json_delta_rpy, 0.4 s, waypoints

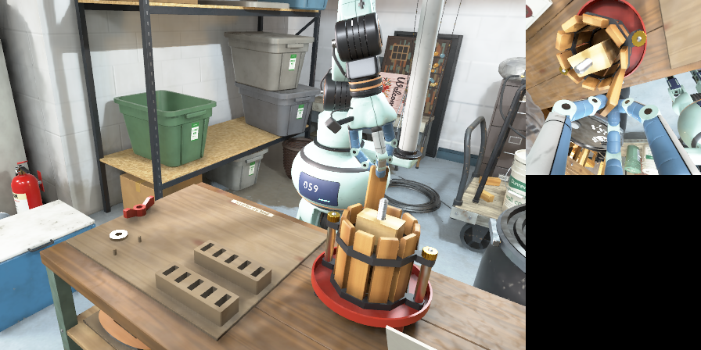R 408 288 267, -9 26 -96, -81 -58 -8, 6, tips 0 -18 146, 4 5 145, -7 5 144. Base. Camera 1121 528 549, -74 -54 -39, -60 80 4

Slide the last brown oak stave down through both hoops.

{"arm": {"position": {"x": -0.2, "y": 0.6, "z": -62.0}, "rotation": {"roll": 0.4, "pitch": 0.3, "yaw": -0.5}, "grip": 0.00, "thumb": {"thumb_x": 0.0, "thumb_y": 14.1, "thumb_z": -6.9}, "index": {"index_x": -14.1, "index_y": -11.9, "index_z": -11.0}, "middle": {"middle_x": 12.8, "middle_y": -8.2, "middle_z": -8.8}}, "base": {"forward": 0.1, "left": 0.1, "turn_left": 0.0}}
